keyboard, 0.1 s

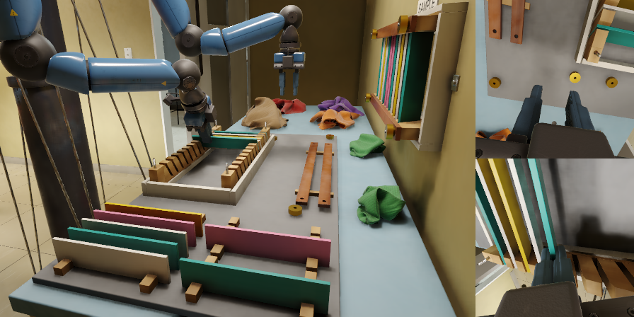R -98 242 908, 14 85 51, -24 53 -81, 5. L 166 134 1063, 0 100 0, -96 0 28, 32. Base. Camera 328, -1 32 95, 100 3 0

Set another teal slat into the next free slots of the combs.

R> d1 f5 w3 x5
